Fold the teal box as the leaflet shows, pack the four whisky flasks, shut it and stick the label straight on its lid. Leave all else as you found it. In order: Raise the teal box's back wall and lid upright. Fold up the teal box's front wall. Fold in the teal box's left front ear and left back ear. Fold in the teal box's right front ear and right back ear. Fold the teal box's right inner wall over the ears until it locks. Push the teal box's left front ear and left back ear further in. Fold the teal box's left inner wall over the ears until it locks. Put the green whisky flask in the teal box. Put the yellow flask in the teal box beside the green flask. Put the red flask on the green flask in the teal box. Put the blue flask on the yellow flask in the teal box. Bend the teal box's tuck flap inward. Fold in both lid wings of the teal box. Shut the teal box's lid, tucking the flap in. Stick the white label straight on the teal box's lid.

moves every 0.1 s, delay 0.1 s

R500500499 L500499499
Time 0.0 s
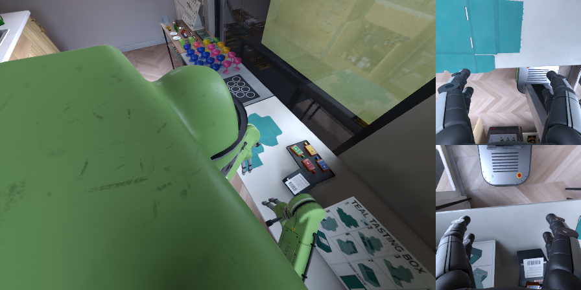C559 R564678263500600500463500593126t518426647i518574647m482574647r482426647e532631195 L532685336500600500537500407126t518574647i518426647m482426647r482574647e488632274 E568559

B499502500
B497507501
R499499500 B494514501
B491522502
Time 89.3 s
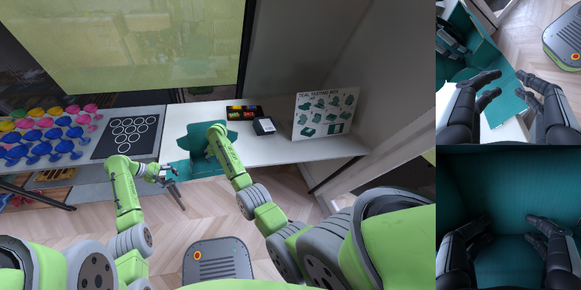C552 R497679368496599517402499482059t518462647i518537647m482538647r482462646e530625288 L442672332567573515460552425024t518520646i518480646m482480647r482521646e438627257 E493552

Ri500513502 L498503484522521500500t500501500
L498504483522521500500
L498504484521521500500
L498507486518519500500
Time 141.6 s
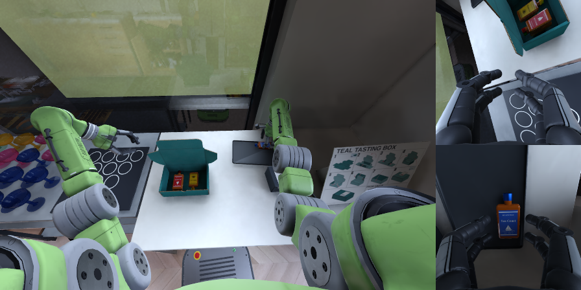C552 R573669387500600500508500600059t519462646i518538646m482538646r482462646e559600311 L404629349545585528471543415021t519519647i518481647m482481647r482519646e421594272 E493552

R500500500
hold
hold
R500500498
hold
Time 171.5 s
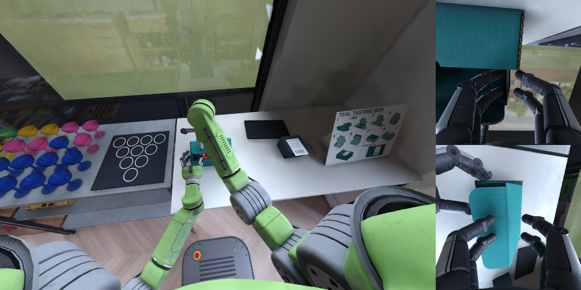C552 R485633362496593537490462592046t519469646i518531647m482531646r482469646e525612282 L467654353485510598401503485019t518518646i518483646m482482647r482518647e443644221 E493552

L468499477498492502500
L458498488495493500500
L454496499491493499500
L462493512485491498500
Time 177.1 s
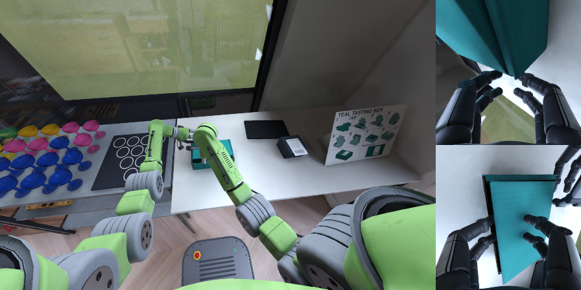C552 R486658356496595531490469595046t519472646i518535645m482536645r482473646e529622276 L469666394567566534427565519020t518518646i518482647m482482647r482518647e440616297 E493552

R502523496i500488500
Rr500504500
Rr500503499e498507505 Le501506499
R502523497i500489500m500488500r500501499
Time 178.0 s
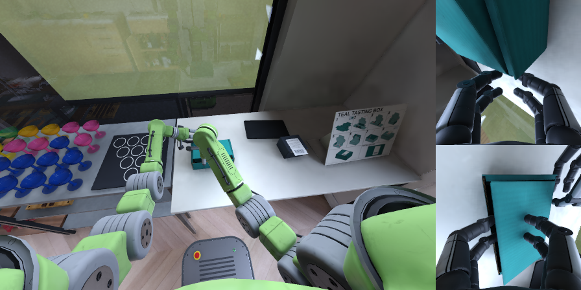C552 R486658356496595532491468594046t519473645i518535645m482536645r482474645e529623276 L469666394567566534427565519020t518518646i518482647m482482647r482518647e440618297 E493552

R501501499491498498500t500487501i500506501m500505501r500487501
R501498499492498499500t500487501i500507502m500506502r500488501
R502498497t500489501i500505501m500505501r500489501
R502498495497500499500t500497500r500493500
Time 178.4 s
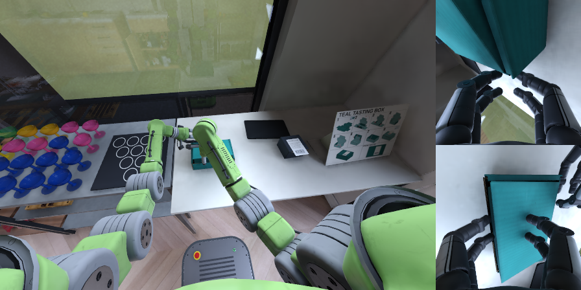C552 R487657355497597522488477597063t519461647i518540646m482540646r482463646e528619278 L470666393567566534427566518020t518518646i518482647m482482647r482518647e440618295 E493552

R501498494t500501500r500499500
R501499495499500500500i500499500m500499500
R501501496r500502500
R501501497499500500500
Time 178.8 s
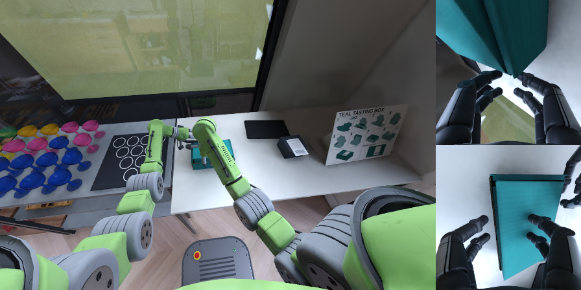C552 R487656353498598520488480597068t519459647i518542647m482542647r482457647e528618279 L470666393567566534427565519020t518518646i518482647m482482647r482518647e440618295 E493552

hold
Ri500498500m500497500
Ri500497500
hold
R501502498i500497499m500496499
R501506498i500496499
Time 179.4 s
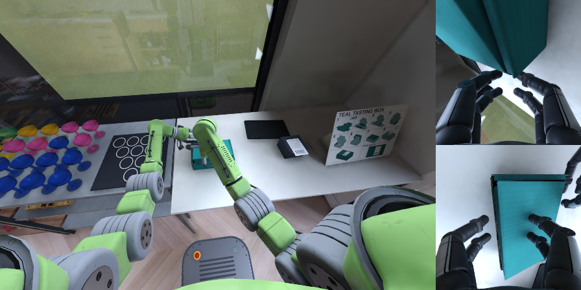C552 R487656353498598519488480597068t519459647i518543647m482543647r482458647e528618278 L470666393567566534427566518020t518518646i518482647m482482647r482518647e440618295 E493552

R501509497
R501510497m500497500
R501509497
R501509497
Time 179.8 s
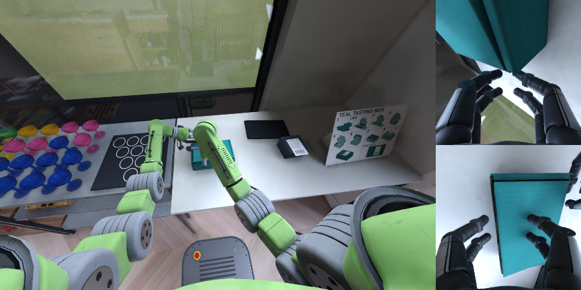C552 R487659352498598519488481597065t519459647i518541646m482541646r482458647e528620277 L470666393567566534427566518020t518518646i518482647m482482647r482518647e440618295 E493552

R501510497i500498501
R501510497
R501510497i500499501
R501510497
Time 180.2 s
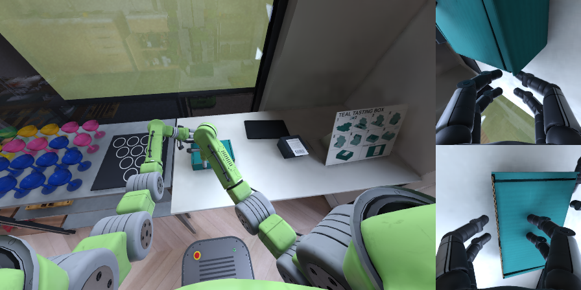C552 R487661352497598521488479597065t519459647i518541646m482542646r482459647e529621277 L470666393567566534427565519020t518518646i518482647m482482647r482518647e440618296 E493552

hold
Rm500495501
hold
R502501499498500499500t500504500i500495501m500494501r500504500 L500498499
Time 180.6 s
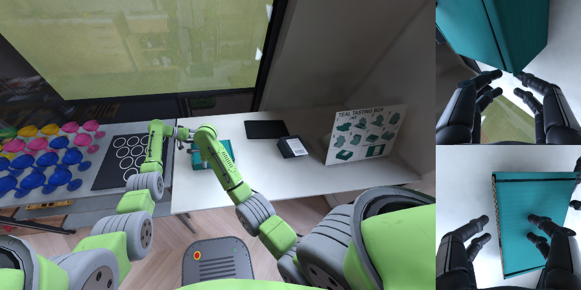C552 R487662352497598522488478597066t519459647i518541646m482542646r482458647e529622276 L470666393567566534427566519020t518518646i518482647m482482647r482518647e440618296 E493552

R505479502500499500500t500510500i500490501m500489501r500510500e498496505 L500493497500499500500
R513462506502499500500t500512500i500488500m500488500r500512500 L500489495
R528464510503500500500t500512500i500488500m500488500r500512500 L500486493500499500500
R541476512503500500500t500513500i500488500m500487500r500512500 L497483493500499500500
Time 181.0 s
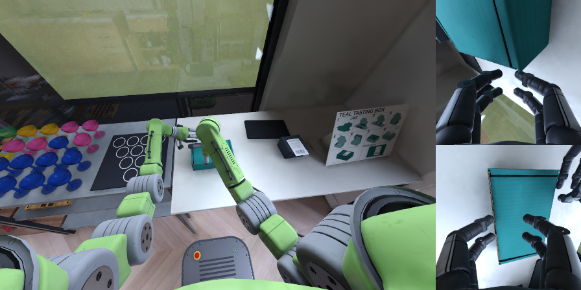C552 R492651353497597524487476596046t519469647i518532647m482532647r482468647e530620276 L470663391567566535427566518020t518518646i518482647m482482647r482518647e440619293 E493552

R550484515504500501500t500502500i500495500m500494500r500505500 L492478494500499500500
R554490516504500501500t500506498i500491498m500491498r500509498 L488475495
R555492516503500500500t500504500i500496500m500496500r500504500 L487476493498501502500
R554493514504500500500t500504499i500496499m500495499r500504499 L488478488495503506500
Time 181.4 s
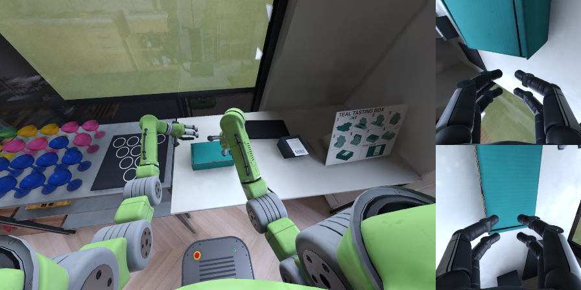C552 R513645361495596529488470595028t519478646i518522646m482522646r482478646e537619276 L465653390566566536426565516020t518518646i518482647m482482647r482518647e439619291 E493552

R556496510505500500500t500508498i500489497m500488497r500511497 L490485480490505511500
R557498506506500500500t499500500i500500501m500499500r500501500 L493490474486506515500
R558499505507500500500t500505499i500493498m500493498r500507498 L495491472484507517500
R557500504507500500500t500497502i500504502m500505502r500496502 L495491472484508518500
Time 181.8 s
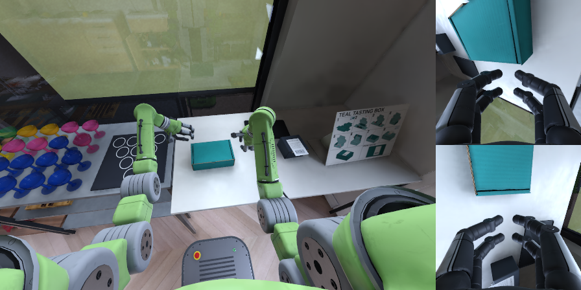C552 R538644365494593536488463592017t518483645i518516646m482515645r482484645e545621275 L461648380555581520416553513020t518518646i518482647m482482647r482518647e439614293 E493552

R557500504508501500500 L494492472483508518500
R556500501508501500500t500497501 L495494476486506516500
R555501494509500501500 L497496486492504509500
R555502487511499501500
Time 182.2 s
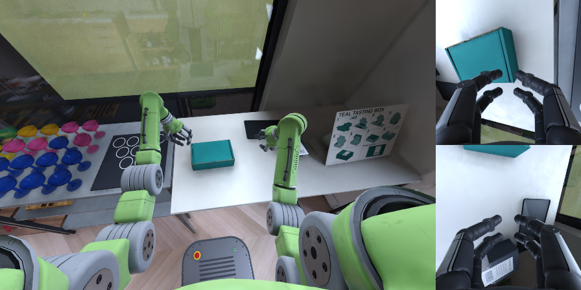C552 R563644367493588547488453587021t518481647i518519647m482518647r482481646e552625272 L457645369535594498407535512020t518518646i518482647m482482647r482518647e443604295 E493552

R554503481512499501500
R553504478512499501500
R553504478512499501500
R553503478512499501500
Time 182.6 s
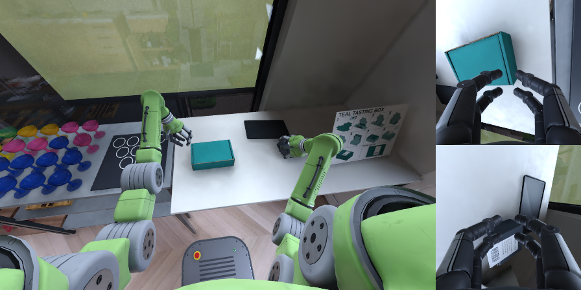C552 R587645359490578562488437577021t518481647i518519647m482519647r482481647e556630263 L457645369534594496407534512020t518518646i518482647m482482647r482518647e443603296 E493552

R553504478512500501500
R548508480514500502500
R537516485517499502500
R526525490520500503500
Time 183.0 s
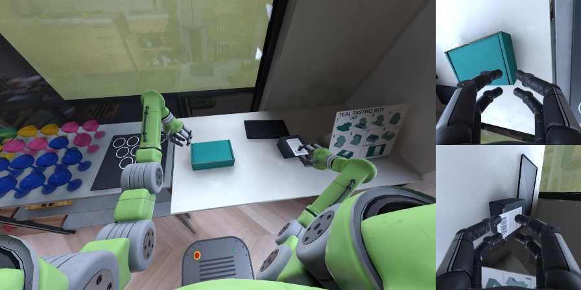C552 R609648351486563576490423562022t518481647i518519647m482519647r482481647e560633258 L457645369534594496407534512020t518518646i518482647m482482647r482518647e443603296 E493552

R517532494522500503500
R510530496520501503500
R504516497511501501500
hold
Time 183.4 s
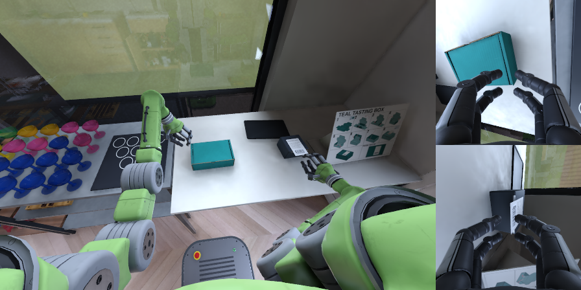C552 R615660349484538591494408538022t518481647i518519647m482519647r482481647e559639254 L457645369534594496407534512020t518518646i518482647m482482647r482518647e443603297 E493552

hold
hold
hold
R499500500
Re499507500
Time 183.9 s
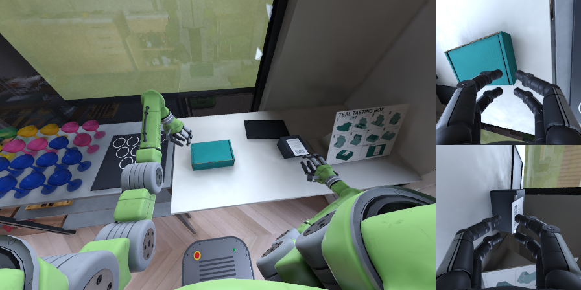C552 R616660349484537591494407537022t518481647i518519647m482519647r482481647e559639253 L457645369534594496407534512020t518518646i518482647m482482647r482518647e443603297 E493552

hold
R499499499
hold
hold
R496500510t500504500i500495500m500495500r500504500
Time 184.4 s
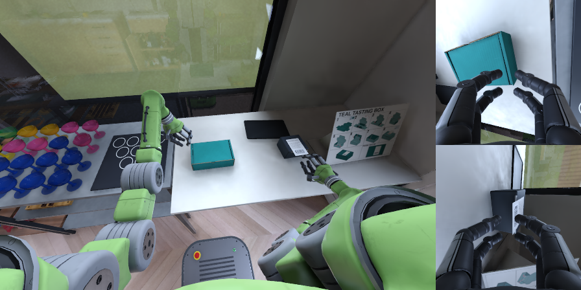C552 R615660349484538591494407537022t518481647i518519647m482519647r482481647e559640253 L457645369534594496407534512020t518518646i518482647m482482647r482518647e443603297 E493552

R493501520t500505500r500505500
R494500522500501500500t500505500i500494500m500495500r500505500
R496500518t500505500i500494500m500494500r500505500
R498499510t500505500i500494500m500495500r500505500
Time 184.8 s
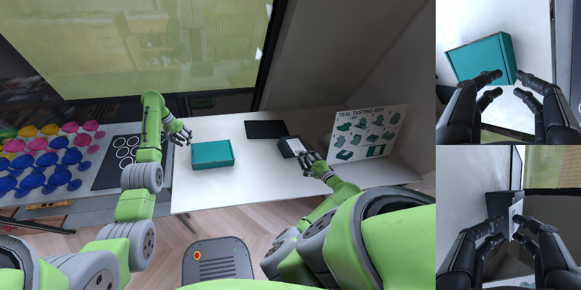C552 R613661357484538591494407537013t518486647i518515647m482514647r482485647e560640255 L457645369534594496407534512020t518518646i518482647m482482647r482518647e443603297 E493552

R499498503501500500500t500505500i500494500m500494500r500505500
Rt500505500i500494500m500494500r500505500
Rt500505500i500495500m500494500r500505500
Ri500499500r500505500
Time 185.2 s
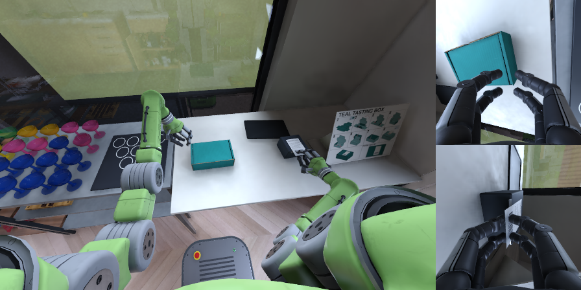C552 R613661360485537592494407537001t518492647i518508647m482508647r482491647e560640256 L457645369534594496407534512020t518518646i518482647m482482647r482518647e443603296 E493552

Rt500504498i500492496m500492496r500507497
Rt500509495i500484492m500485492r500514493
Rt500513493i500478488m500479488r500519489
R500497493
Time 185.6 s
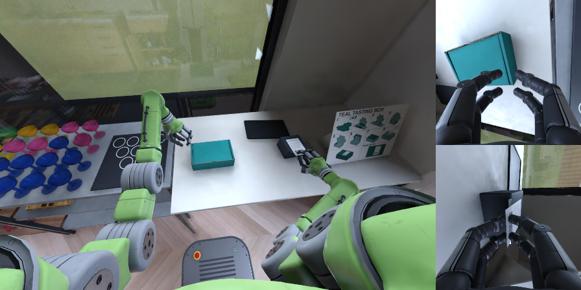C552 R613660360485537592494407537000t518494646i518507647m482507647r482493647e560640256 L457645369534594496407534512020t518518646i518482647m482482647r482518647e443603297 E493552

R502493486i500480489
R503489480498500500500
R503482477496500499500t500511494
R502476480493500498500r500515492
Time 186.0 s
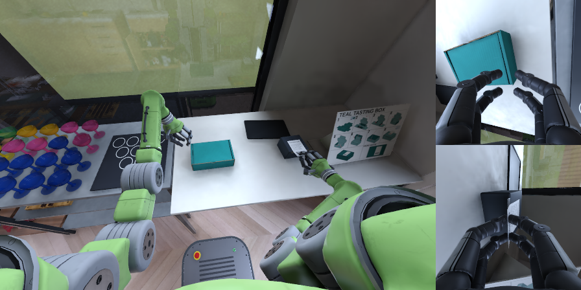C552 R614658355485538591494408538000t518495646i518506646m482506647r482495645e559640254 L457645368534594495407534512020t518518646i518482647m482482647r482518647e443603296 E493552

R502470484489500498500
R501464488487499498500
R500459492486499498500e517487513
R498454497486500498500
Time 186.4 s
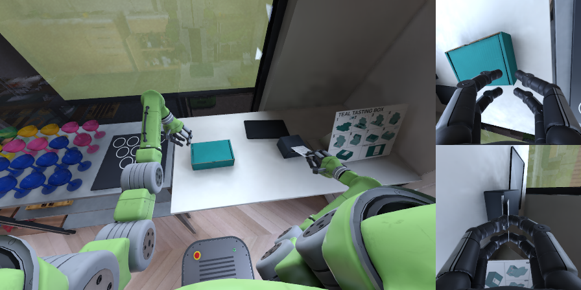C552 R615646348486551585491414551000t518495646i518506646m482506646r482495645e561636256 L457645369534594496407534512020t518518646i518482647m482482647r482518647e443603297 E493552

R492455504486500498500
R478469514490500498500
R464485523494500499500
R457493527496500500500
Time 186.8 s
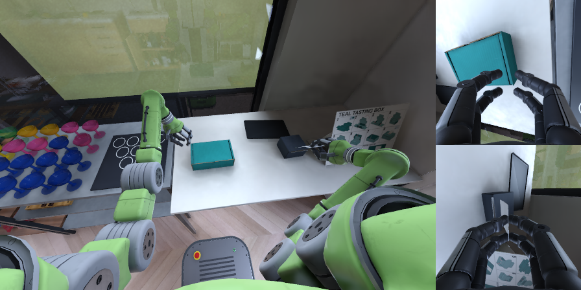C552 R610630350488567573489426566000t518495646i518506646m482506646r482495645e567629263 L457645369534594496407534512020t518518646i518482647m482482647r482518647e443603297 E493552

R455496528497501500500
R454497528498501500500
R455497528498501499500
R456497528497500499500
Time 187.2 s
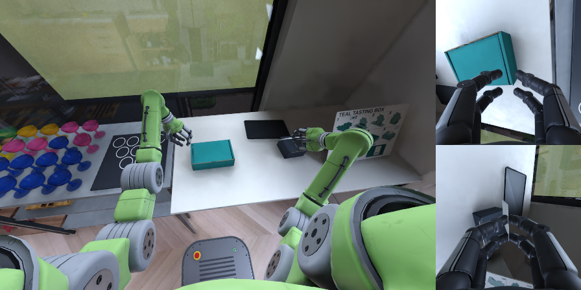C552 R591628362490571570490430570000t518495646i518506646m482506646r482495645e562628267 L457645369534594496407534512020t518518646i518482647m482482647r482518647e443603296 E493552

R455498527498500500500
R453499522498501500500
R450499515
R448500508
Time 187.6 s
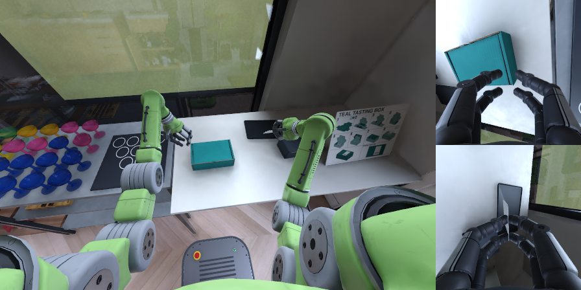C552 R572628374491574567490433573000t518495646i518506646m482506646r482495645e556626273 L457645369534594496407534512020t518518646i518482647m482482647r482518647e443603296 E493552

R448501503
R447500501
R447501500
R448503496
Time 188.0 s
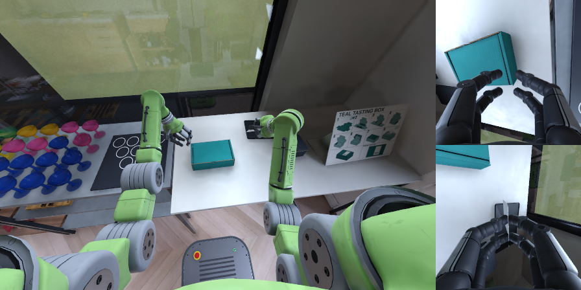C552 R549628377492574567490433574000t518495646i518506646m482506646r482495645e549627273 L457645369534594496407534512020t518518646i518482647m482482647r482518647e444603296 E493552

R449505491501499501500
R450505486502499501500
R451506481r500515493
R452508480502500501500
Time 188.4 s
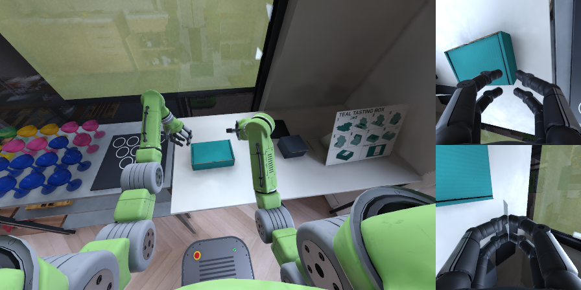C552 R526630374491573568490432573000t518495646i518506646m482506646r482495645e543628269 L458645369534594496407534512020t518518646i518482647m482482647r482518647e444603296 E493552

R452508480502500501500
R451508481502499501500
R454507482
R472504488501500500500
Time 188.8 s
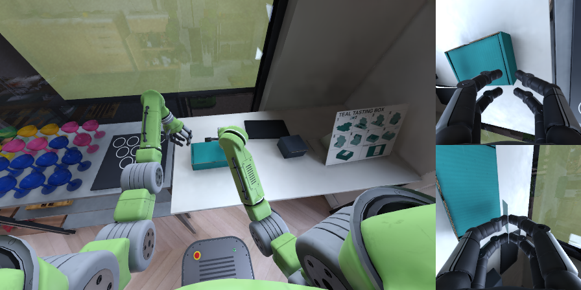C552 R504634366491571570491430571000t518495646i518506646m482506646r482495645e539630263 L458645369534594496407534512020t518518646i518482647m482482647r482518647e444603296 E493552

hold
hold
hold
hold
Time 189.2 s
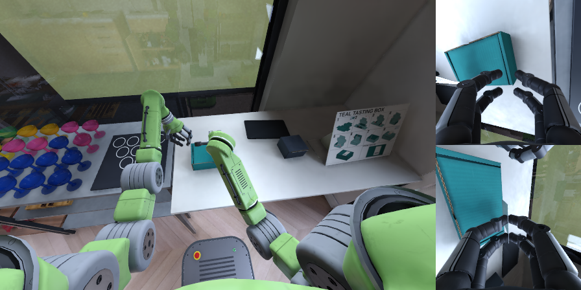C552 R497635363491571570490429570000t518495646i518506646m482506646r482495645e538630263 L458645369534594496407534512020t518518646i518482647m482482647r482518647e444603296 E493552

hold
R501500499
Re499508503
hold
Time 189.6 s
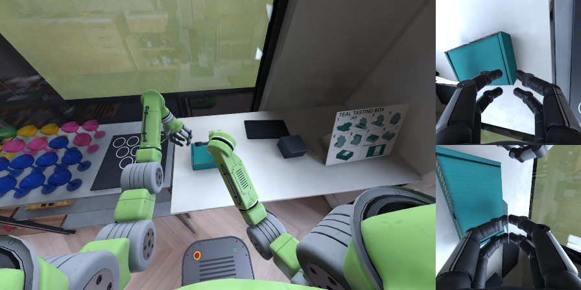C552 R497635363491571570490429570000t518495646i518506646m482506646r482495645e538630262 L458645369534594496407534512020t518518646i518482647m482482647r482518647e444603296 E493552

hold
hold
R501504499 L509499500499498499500
R501510498 L518499502499497498500
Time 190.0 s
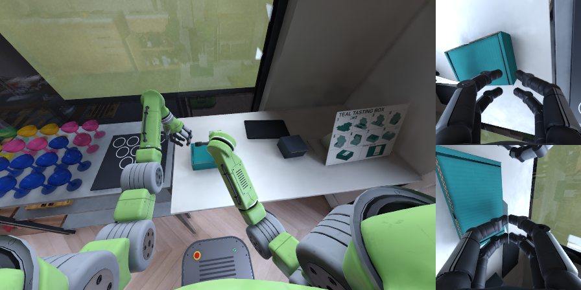C552 R497635363491571570491429570000t518495646i518506646m482506646r482495645e538631263 L458645369534594496407535512020t518518646i518482647m482482647r482518647e444603296 E493552

R501512498 L521499503499496498500
R500512498 L521499503498496498500
R500512498 L521499502498496497500
R501511498 L521499502499497497500
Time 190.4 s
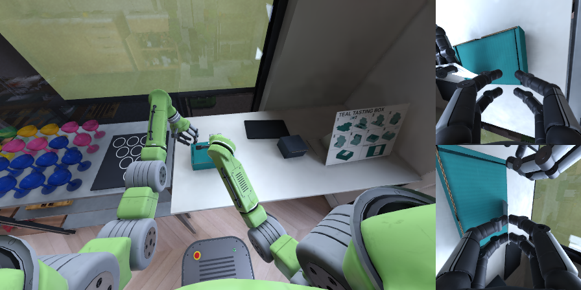C552 R497641362491571570491429570000t518494646i518506646m482506646r482494646e539633261 L467645371538592495408538505020t518518646i518482647m482482647r482518647e446602298 E493552

R501511496r500515493 L520500502499498497500
R501510494 L520501502499498497500
R501510493 L521503501499499497500
R501509493 L521503500500501497500
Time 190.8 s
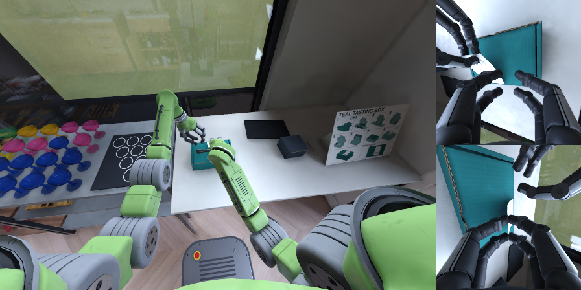C552 R498646361491571570491429570000t518494646i518505646m482505646r482494646e541634258 L476645372542591494409542501020t518518646i518482647m482482647r482518647e449601299 E493552

R501510492 L520504500500501497500
R501510493 L520504501500501497500
R501510494 L520504500500501497500
R500511494 L520503501500501497500
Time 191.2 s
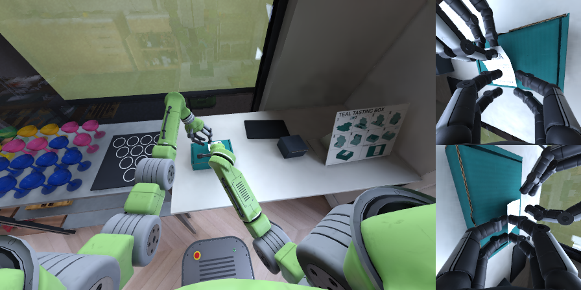C552 R498650358491571570491429570000t518494646i518505646m482505646r482494646e543636255 L486647373546589493411546503020t518518646i518482647m482482647r482518647e453602300 E493552

R500511494 L520504501500501497500
R501510495 L520505500500501497500
R501506497 L518508500
L516512499
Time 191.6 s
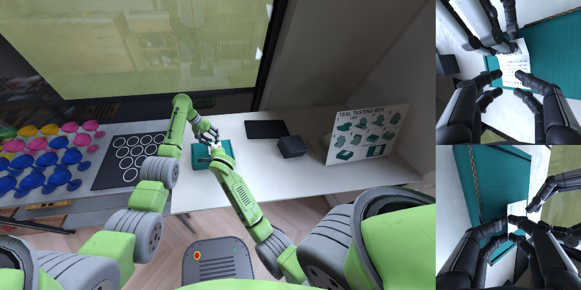C552 R498655356491571570490429570000t518494646i518505646m482505646r482494646e544637252 L494650373549587492413550504020t518518646i518482647m482482647r482518647e456602301 E493552

L512511499
L508510499
L504510499
L501509499
